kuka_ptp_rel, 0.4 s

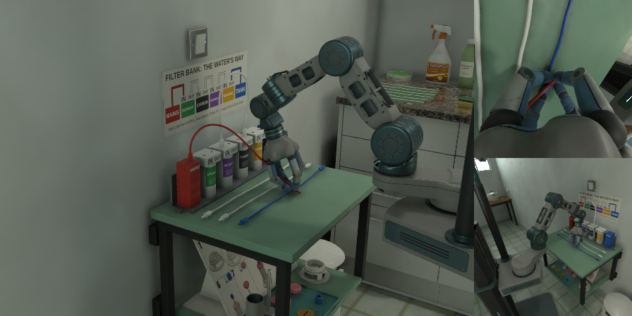R joints -35 16 32 101 13 65 -163, 510 158 28, -28 -20 -94, -95 19 24, 8, tips 0 -13 157, 12 0 157, 0 14 158, -15 0 157. Torso joints 529. Camera -655 1367 719, 72 -61 -34, -64 -76 1

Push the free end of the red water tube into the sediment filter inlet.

PTP_REL {A1 -1.51, A2 2.23, A3 -12.98, A4 3.48, A5 -4.88, A6 0.86, A7 4.66}
GRIP(0.0)
